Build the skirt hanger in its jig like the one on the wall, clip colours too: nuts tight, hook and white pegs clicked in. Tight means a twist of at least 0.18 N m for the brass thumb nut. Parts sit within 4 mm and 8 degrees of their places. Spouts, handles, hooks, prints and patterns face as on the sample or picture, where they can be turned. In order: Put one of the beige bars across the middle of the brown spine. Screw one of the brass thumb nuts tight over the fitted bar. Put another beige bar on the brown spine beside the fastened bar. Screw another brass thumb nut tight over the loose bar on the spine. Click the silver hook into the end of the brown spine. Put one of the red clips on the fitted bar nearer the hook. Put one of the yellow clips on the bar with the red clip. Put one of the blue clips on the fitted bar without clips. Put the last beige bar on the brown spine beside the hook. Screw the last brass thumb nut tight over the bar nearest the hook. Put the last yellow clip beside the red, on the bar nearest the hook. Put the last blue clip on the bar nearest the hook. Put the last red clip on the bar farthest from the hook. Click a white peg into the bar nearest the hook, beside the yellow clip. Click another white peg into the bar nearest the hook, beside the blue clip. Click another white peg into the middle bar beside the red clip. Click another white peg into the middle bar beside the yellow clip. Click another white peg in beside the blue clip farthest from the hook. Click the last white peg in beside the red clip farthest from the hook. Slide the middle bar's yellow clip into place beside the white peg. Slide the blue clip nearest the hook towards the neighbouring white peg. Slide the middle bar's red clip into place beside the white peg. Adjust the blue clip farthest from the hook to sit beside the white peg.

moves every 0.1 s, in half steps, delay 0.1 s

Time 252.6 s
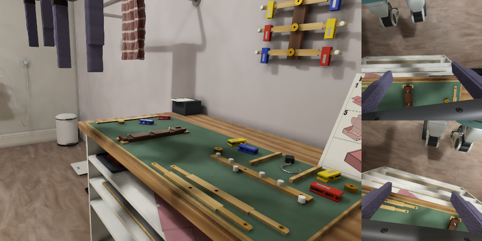C514 R454510374500600500430500572128e483454306 L404498436500600500430500572128e337444469

hold
B504500501
B514500504
B527500508
B540500512
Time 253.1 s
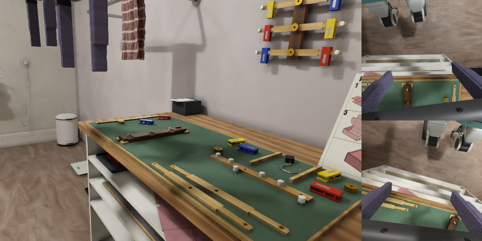C514 R456510378500600500430500571128e485454309 L405498439500600500430500571128e338444470

B550501515
B557501517
B560501519
B559501519
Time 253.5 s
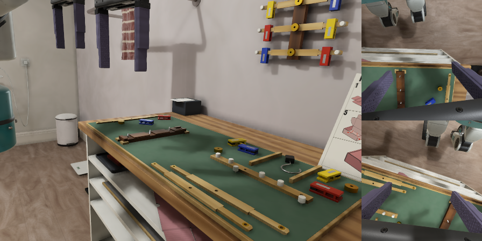C514 R469510395500600500427500568128e502454329 L416498455500600500427500568128e348444484

B556501517
B550501515
B541501512
B529500509
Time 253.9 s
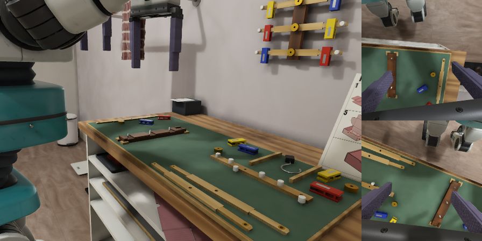C514 R485510422500600500423500564128e520454354 L429498478500600500423500564128e358444501

B515500505
hold
hold
hold
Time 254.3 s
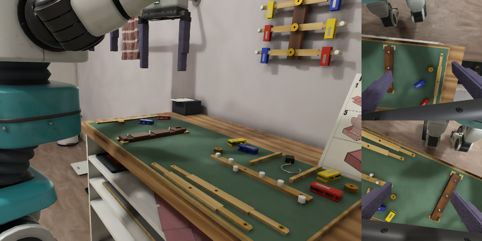C514 R488510427500600500422500563128e526454363 L432498482500600500422500563128e362444507

hold
hold
hold
hold
R517520503500500500460 L508520517500502500460
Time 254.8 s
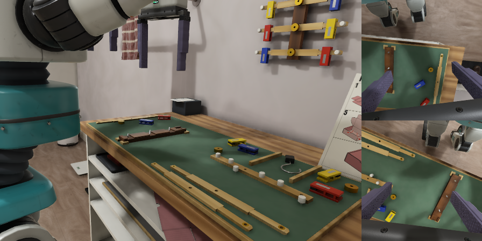C514 R488510427500600500422500563128e526454363 L431498482500600500422500563128e362444506

R539542507500500500460 L519544537500506500460
R559566510500500500460 L531568556500508500460
R572582512 L537582569500508500460
R579588514500500500460e513546482 L538590576500510500460e520544522
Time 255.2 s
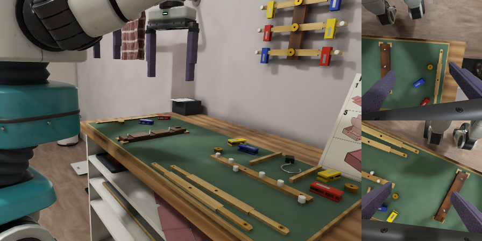C514 R496518428500600500422500563125e528460361 L435507490500600500425500566105e363449510

R582590514501498499460e510540485 L538592576501512499460e522544518
R582590514501498499460e509540492 L538592576501510499460e525546518
R582590514501500499471e509538497 L540592578501510499467e531548515
R582588514 L541592579501510499500e536550513
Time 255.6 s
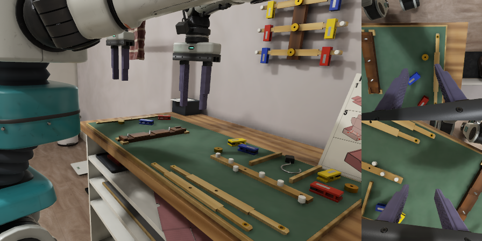C514 R514538431499600500422500562048e531470358 L443527506500600499430500571048e369460514

R579584514 L540594578501510499500e541550508
R563568512 L540592578501512499500
R546550509 L537586575501510499500
R525526507 L532570561501508499500
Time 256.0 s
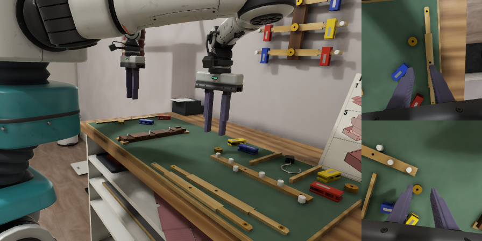C514 R530556434499600500422500562038e533477360 L452548524499600499436500577034e378471516

L523552545503506497500
L513526523503504497500
hold
L503498500
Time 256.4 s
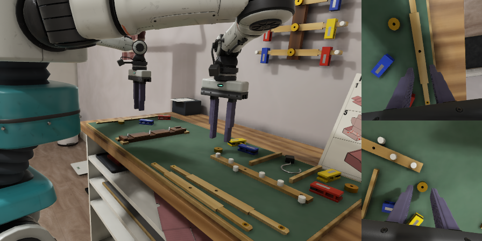C514 R533560435500600500422500562038e533478361 L457560534500600499440500580034e385479516

hold
L501504501
L501524501
L501544501
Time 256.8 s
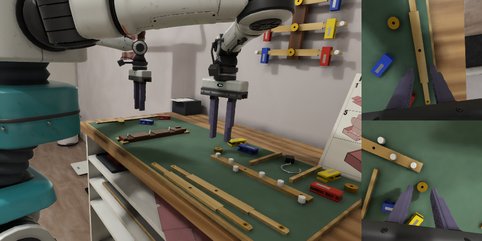C514 R533560435500600500422500562038e533478361 L457560534500600500440500580034e385480516

L501548501e507518499
L500542500
L500522500
L500508500
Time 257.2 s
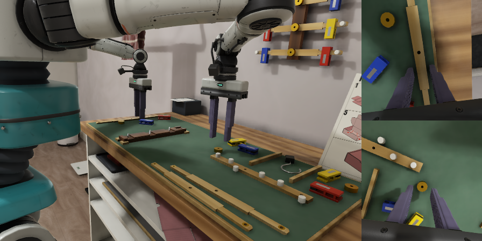C514 R533560435500600500422500562038e533478361 L457569534500600500440500580034e387484515

R500500500500498500500
hold
hold
L500498500500498500466
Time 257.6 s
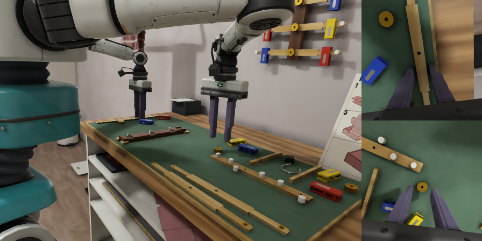C514 R533560435500600500421500562038e533478361 L457570534500600500440500580034e387484515

hold
L500500500500500500500
hold
hold
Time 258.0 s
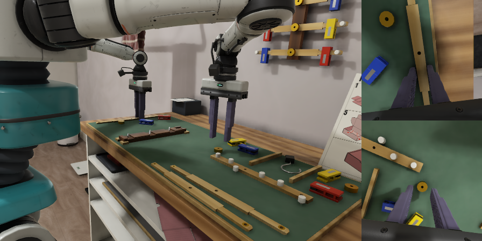C514 R533560435500600500421500562038e533478361 L457570534500600500440500580021e387484515

hold
L500496500
L500476500
L502452496500496500500
L507440472500480500500
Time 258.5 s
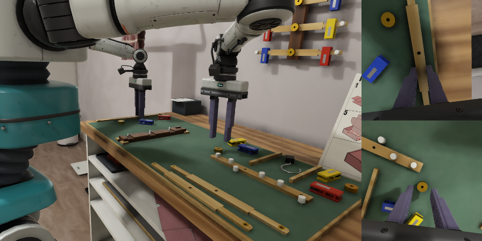C514 R533560435500600500421500562038e533478361 L457567534500600500439500579020e386483516

L512442445500460500500e499458496
L515464426500446500500e507464493
L518488417499438501500e516478491
L520500413499434501500e523486489
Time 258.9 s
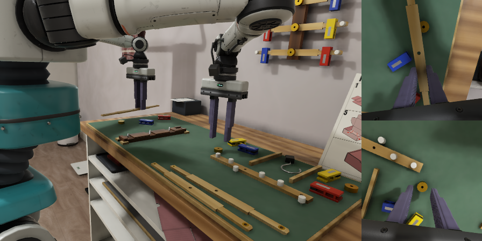C514 R533560435500600500421500562038e533478361 L460557521500600501417500556020e386475515

L521502412500432500500e524486488
L520504413499432499500e526486487
L520504413497434500500e530484483
L520504413497434500500
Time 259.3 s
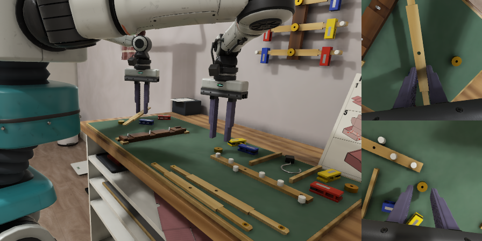C514 R533560435500600500421500562038e533478361 L465557502500600501400500508020e392472512

L520504413500434500500
L520504413500434500500
L518504417500438500500
L515502434499450499500
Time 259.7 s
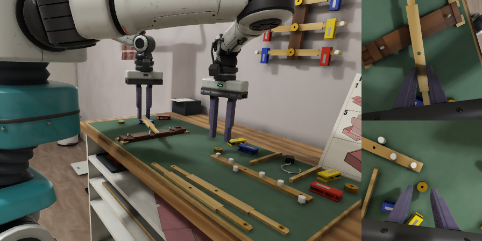C514 R533560435500600500421500562038e533478361 L469558483499600501409500459020e401469507

L510502452499464499500
L505500476499480499500
hold
hold
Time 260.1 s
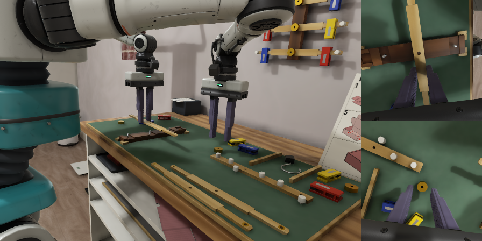C514 R533560435500600500421500562038e533478361 L471559474500600500420500439020e406468503

L500500500
L500502500
L500516500e506504497
L500530503e506506497
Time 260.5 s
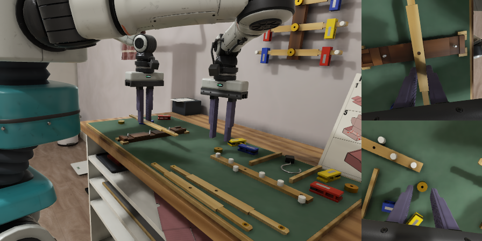C514 R533560435500600500421500562038e533478361 L471559474500600500420500440020e406468503

L500528503e506514500
L499518501e504514502
L499510501e503506500
hold
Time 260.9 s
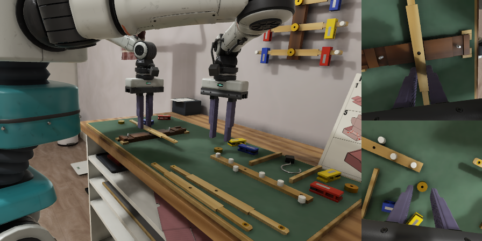C514 R533560435500600500421500562038e533478361 L471564474500600500420500440020e407471503

hold
hold
L500510500
L500518500
L500514500
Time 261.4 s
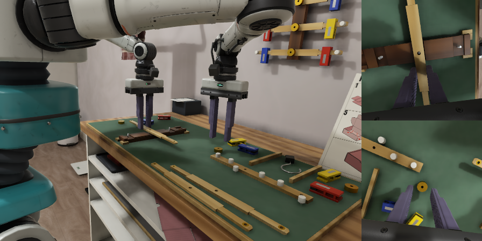C514 R533560435500600500421500562038e533478361 L471565474500600500420500440020e407471503

hold
hold
L500502500500500500518
hold
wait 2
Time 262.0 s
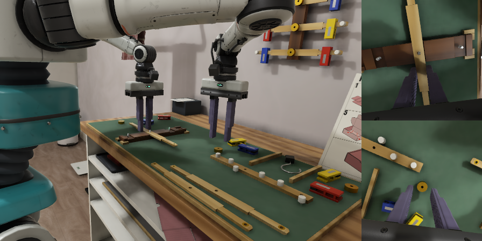C514 R533560435500600500421500562038e533478361 L471567474500600500420500440020e407472503

hold
hold
L500484500
R500500500500502500500 L499458501
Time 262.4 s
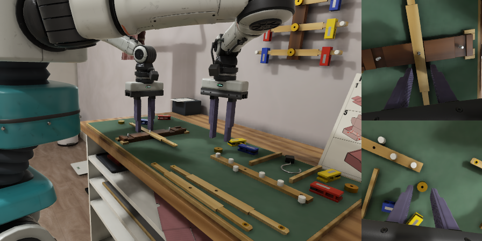C514 R533560435500600500421500562038e533478361 L471567474500600500420500440038e407472503

L487436515500502500500
L468422539500506500500e450456520
L447432563499510501500e428460529
L432460583499514501500
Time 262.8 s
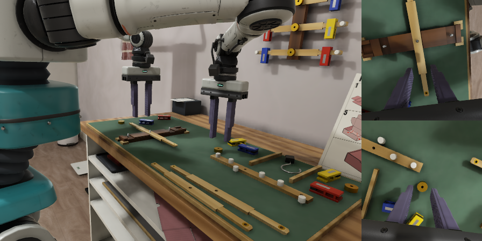C514 R533560435500600500422500562038e533478361 L466552480501600500418501442038e401465506

L425484592501516501500
L422494595501516501500
L420498596501516501500
L422498595500514503500e410508518
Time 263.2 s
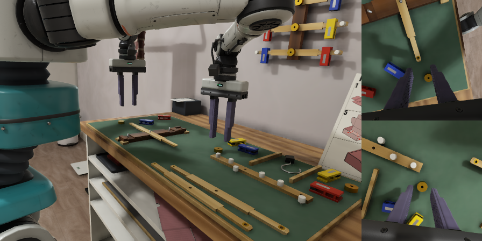C514 R533560435500600500422500562038e533478361 L449549501500600500412500453038e380464514

L432498583500512503500e427508510
L448498565501510501500e445506505
L467500541501508501500e466504502
L487500518e489500500
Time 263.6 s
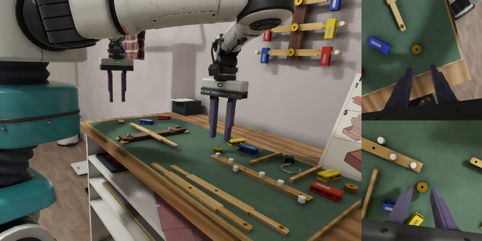C514 R533560435500600500422500562038e533478361 L435548517500600500408500461038e363466517

hold
hold
hold
hold
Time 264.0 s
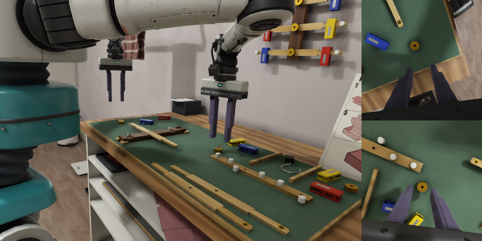C514 R533560435500600500422500562038e533478361 L435548518500600500408500461038e361466517

R497522500500512500500
R497542500500522500500
R499546501500516500500
R501538501500506500500
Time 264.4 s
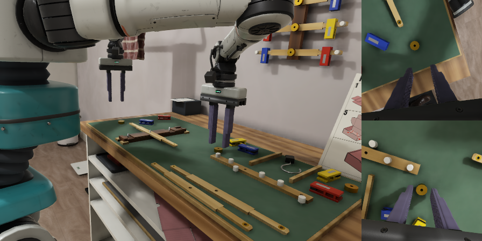C514 R533566435500600500428500570038e533480362 L435548518499600500408500461038e361466516

R500522500500502500500
hold
hold
R500500500
hold
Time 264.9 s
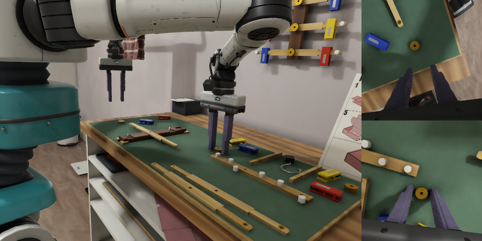C514 R533570435500600500429500571038e533482363 L435548518499600500408500461038e361466516

R500500500500500500462
hold
hold
hold
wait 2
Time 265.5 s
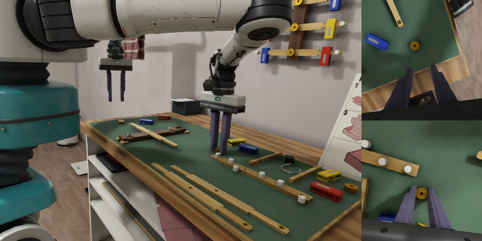C514 R533570435500600500429500571024e533482363 L435548518499600500408500461038e361466516

R500488500
R500464500
R486442508500492500500
R462430521500478500500e497466517
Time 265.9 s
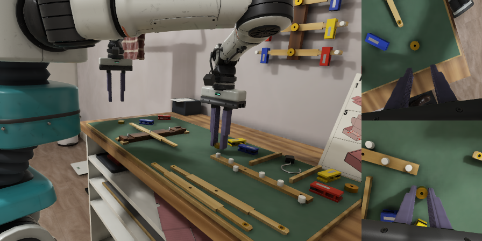C514 R532564435500600500429500570024e533481362 L435548518499600500408500461038e361466516

R436440537497462500500
R415466549497450500500
R403488555500444500500
R401498555501442501500
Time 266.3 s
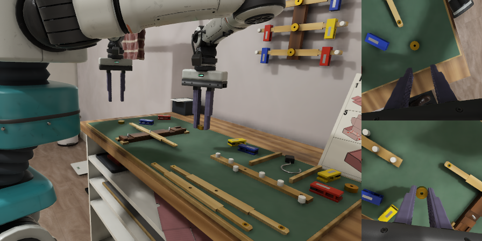C514 R517554444501600499411501545024e532475370 L435548518499600500408499461038e361466516

R399498556501440501500e483488584
R399500556501440501500
R400500557501442501500
R403500555501444501500
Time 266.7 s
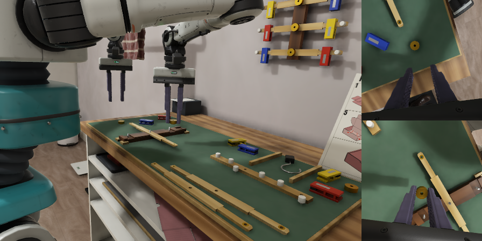C514 R494554456501600500400501500024e529472388 L435548518499600500408500461038e361466516

R416500548500450500500
R435500536500462500500
R460500524501476501500
R484500509
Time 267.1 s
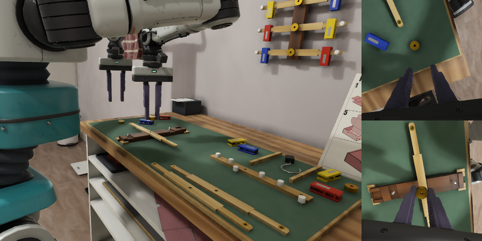C514 R477554465501600499406501467024e521473405 L435548518499600500408500461038e361466516

hold
hold
hold
R500522500
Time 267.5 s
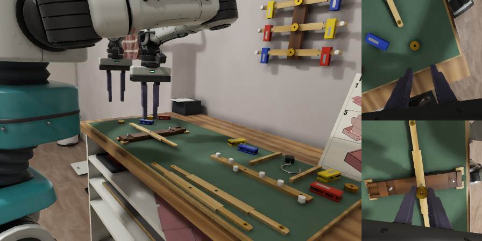C514 R477554466500600500406500465024e521474407 L435548518499600500408500461038e361466516

R501542499e498514507
R504542499
R503532500
R500524500
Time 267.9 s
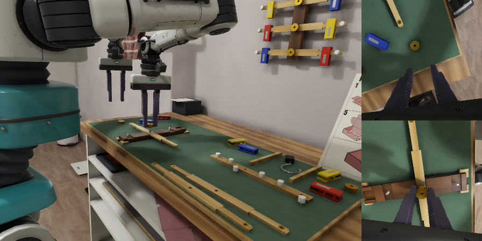C514 R477561466500600500406500465024e521476407 L435548518499600500408500461038e361466517

R499518499
R500508500
hold
hold
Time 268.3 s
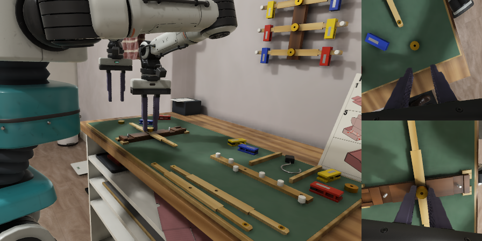C514 R477564466500600500406500465024e521478408 L435548518499600500408500461038e361466517

R500502500500540500500
R500502500500580500500
R500502500500600500500
R500502500500606500500e497492503
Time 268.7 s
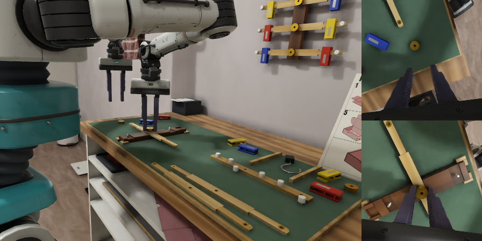C514 R477564466500600500400500503024e521478408 L435548518499600500408500461038e361466517

R500502500500610500500
R500502500500610500500
R500502500500610500500 L500500500
R500502500500610500500e496492504
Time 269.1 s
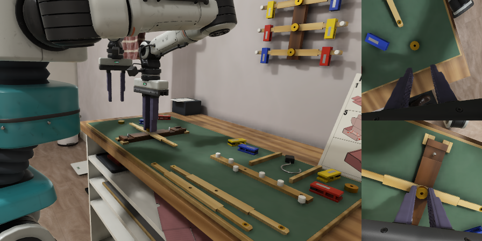C514 R477564466500600500435500576024e520477408 L435548518499600500408500461038e361466517

R500502500500610500500
R500502500500610500500
R500502500500610500500e499488499
R500502500500610500500
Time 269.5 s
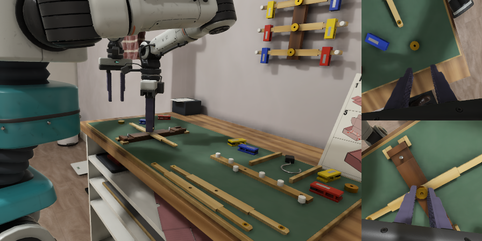C514 R477564466500600500513500599024e520475408 L435548518499600500408500461038e361466517

R500502500500610500500
R500502500500610500500
R500502500500610500500e497486500
R500502500500610500500
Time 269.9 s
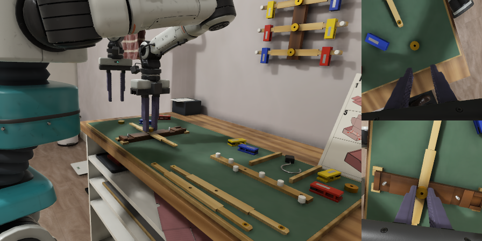C514 R477564466500600500583500556024e519473408 L435548518499600500408500461038e361466516

R500502500500608500500
R500502500500608500500
R500502500500610500500
R500502500500610500500e494486503
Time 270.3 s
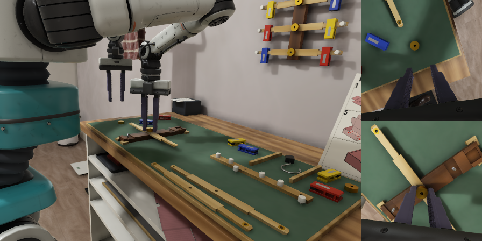C514 R477564466500600500597500477024e518471409 L435548518499600500408500461038e361466516

R500502500500610500500
R500502500500610500500
R500502500500610500500
R500502500500608500500
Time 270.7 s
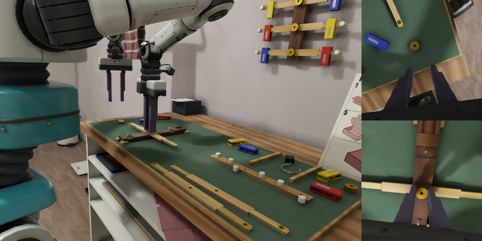C514 R477564466500600500548500412024e517468409 L435548518499600500408500461038e361466516

R500502500500608500500e490478504
R500500500500608500500
R500500500500604500500
R500500500500590500500
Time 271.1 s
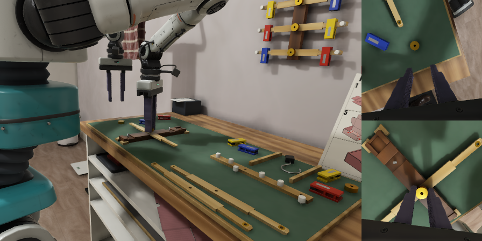C514 R477564466500600500468500405024e515464410 L435548518499600500408500461038e361466516

R500500500500554500500
hold
hold
hold
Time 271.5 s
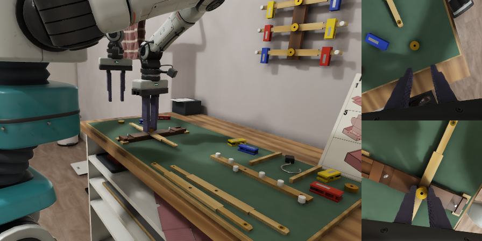C514 R477564466500600500439500421024e515463410 L435548518499600500408500461038e361466516

R500500500500500500510
R500500500500500500509
hold
hold
R500500500500478500500
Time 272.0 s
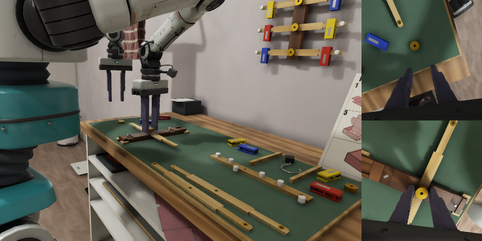C514 R477564466500600500438500421034e515463410 L435548518499600500408500461038e361466516

R500500500500440500500
R500500500500410500500
R501502501500396500500
R501502501500392500500
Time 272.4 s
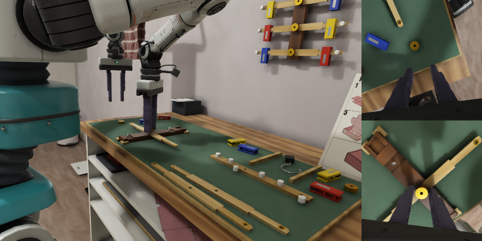C514 R477564466500600500484500401033e516465410 L435548518499600500408500461038e361466516

R500500500501390499500
R500500500501390499500e504510499
R500500500500392500500
R500500500500392500500
